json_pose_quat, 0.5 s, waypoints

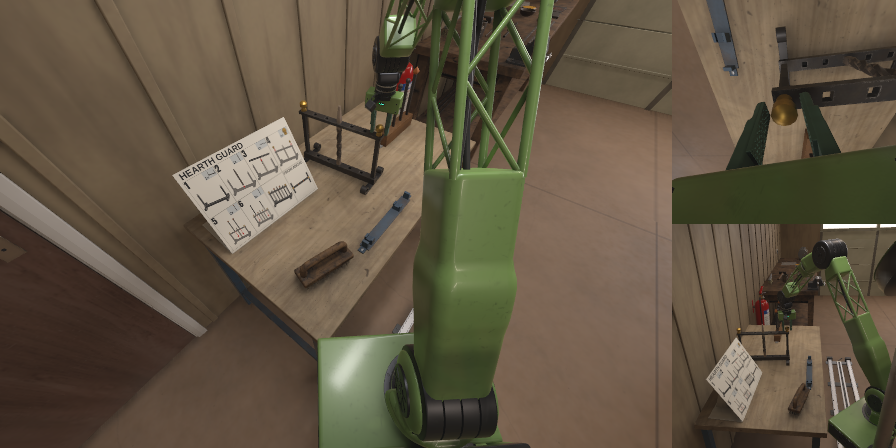R 818 -10 981, 0 0 -100, 45 89 0, 40. Base. Camera 15 190 1488, 62 -4 -78, -6 -100 0
{"arm": {"position": [0.818, -0.010, 0.981], "rotation": [0.000, 0.233, 0.972, -0.002], "gripper": 0.040}, "base": [0.000, 0.000, 0.000]}

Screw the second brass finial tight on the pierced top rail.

{"arm": {"rotation": [0.000, 0.143, 0.990, -0.002], "gripper": 0.000}}
